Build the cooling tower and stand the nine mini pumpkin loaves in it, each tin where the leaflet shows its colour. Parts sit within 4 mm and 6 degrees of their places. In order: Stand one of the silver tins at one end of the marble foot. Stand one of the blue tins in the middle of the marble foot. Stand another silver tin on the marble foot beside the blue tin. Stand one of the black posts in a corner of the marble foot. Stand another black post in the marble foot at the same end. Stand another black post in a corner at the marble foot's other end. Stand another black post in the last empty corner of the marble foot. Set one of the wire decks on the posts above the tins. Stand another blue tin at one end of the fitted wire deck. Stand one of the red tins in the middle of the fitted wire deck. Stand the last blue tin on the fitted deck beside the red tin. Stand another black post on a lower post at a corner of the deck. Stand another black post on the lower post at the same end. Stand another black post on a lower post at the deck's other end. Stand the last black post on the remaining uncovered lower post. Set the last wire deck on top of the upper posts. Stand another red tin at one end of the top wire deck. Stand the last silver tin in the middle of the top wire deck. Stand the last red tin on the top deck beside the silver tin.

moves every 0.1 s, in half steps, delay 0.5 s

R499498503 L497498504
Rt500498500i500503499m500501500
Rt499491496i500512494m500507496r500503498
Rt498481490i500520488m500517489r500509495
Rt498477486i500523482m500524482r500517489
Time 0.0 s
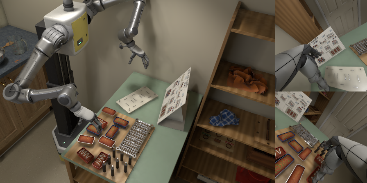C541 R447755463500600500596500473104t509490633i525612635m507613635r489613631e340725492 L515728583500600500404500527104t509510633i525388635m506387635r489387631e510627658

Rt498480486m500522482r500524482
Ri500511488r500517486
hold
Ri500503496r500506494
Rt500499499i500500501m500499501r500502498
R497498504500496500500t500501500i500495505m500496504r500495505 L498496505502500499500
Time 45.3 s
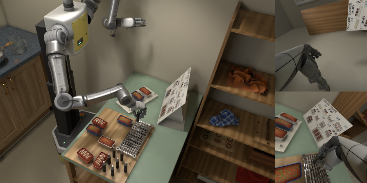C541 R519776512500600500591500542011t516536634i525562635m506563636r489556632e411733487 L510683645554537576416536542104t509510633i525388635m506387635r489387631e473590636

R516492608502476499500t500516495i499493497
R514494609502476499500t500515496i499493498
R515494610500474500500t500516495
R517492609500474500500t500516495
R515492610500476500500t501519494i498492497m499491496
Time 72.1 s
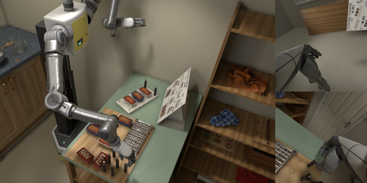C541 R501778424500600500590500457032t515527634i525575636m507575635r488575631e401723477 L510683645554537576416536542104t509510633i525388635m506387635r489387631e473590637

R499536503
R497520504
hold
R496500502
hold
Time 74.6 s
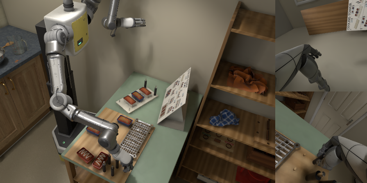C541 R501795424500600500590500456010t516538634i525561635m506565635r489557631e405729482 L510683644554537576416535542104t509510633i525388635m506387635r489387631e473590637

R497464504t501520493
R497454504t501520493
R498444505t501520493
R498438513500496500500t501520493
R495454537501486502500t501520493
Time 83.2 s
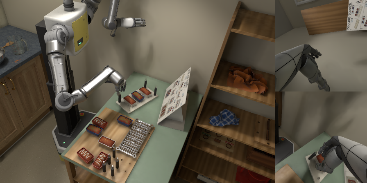C541 R484770550500600500530500596032t515526634i525574636m506575635r488575631e404729482 L510683645554537576416536542104t509510633i525388635m506387635r489387631e473590636

R497506392499546498500
R497506395499546498500
R497508395498544501500
R498508394498544501500
R497508392497546499500
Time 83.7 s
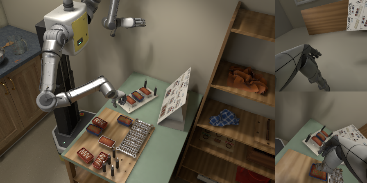C541 R483772523499600500563500578032t515526634i525574636m506575635r488575631e388724477 L510683645554537576416535542104t509510633i525388635m506387635r489387631e474590636

R497506392497546499500
R498506394497546499500
R497506395498546501500e494514510
R497506395498546501500
R498506401497542499500
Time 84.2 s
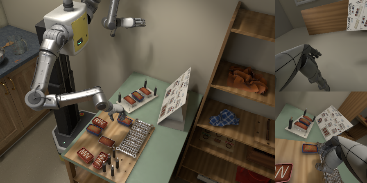C541 R483775490499600501591500541032t515526634i525574636m506575635r488575631e373721476 L510683644554537576416536542104t509510633i525388635m506387635r489387631e474590636

R499506411497538499500
R499504432497530499500
R500502454497520499500
R500502475498512501500
R499500489498508501500
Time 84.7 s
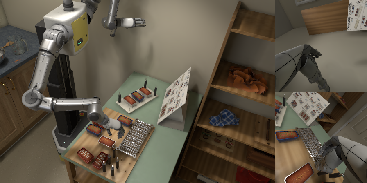C541 R482776463499600501600501503032t515526634i525574636m506575635r488575631e371722477 L510683645554537576416536542104t509510633i525388635m506387635r489387631e474590636

R498498496
hold
hold
hold
hold
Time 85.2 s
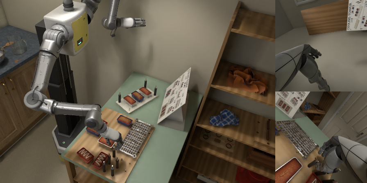C541 R482778448499600501598501482032t515526634i525574636m506575635r488575631e373724478 L510683645554537576416536542104t509510633i525388635m506387635r489387631e474590636

hold
R500496504
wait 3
R497508504
R497520504
R498538501499500498500
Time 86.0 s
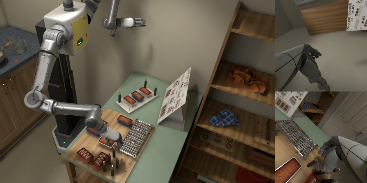C541 R482778448499600500598501481032t515526634i525574636m506575635r488575631e374724478 L510683645554537576416536542104t509510633i525388635m506387635r489387631e474590636

R498550501
R497554504
R497550504
R497538504
R499520503
R499506503
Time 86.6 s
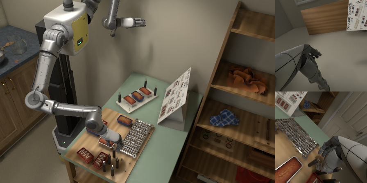C541 R482784448500600500598500481032t515526634i525574636m506575635r488575631e375728480 L510683645554537576416536542104t509510633i525388635m506387635r489387631e474590636

hold
hold
Rt500502500i500498500m500498500r500499500
Rt501505500i500494500m500495500r500495500
Rm500495500
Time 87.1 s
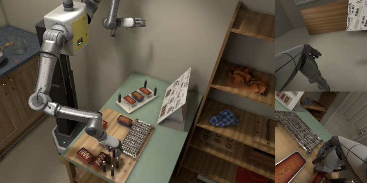C541 R482795448500600500598500481032t515526634i525574636m506575635r488575631e376731483 L510683645554537576416536542104t509510633i525388635m506387635r489387631e474590636

Rt501504500i500494500m500495500r500495500
Rt501504500i500494500m500495500r500495500
Ri500494500m500495500r500495500
Rt501504500i500494500m500495500r500495500
Rt501504500i500494500m500495500r500495500
Rt500501499i500498499m500499499r500495500
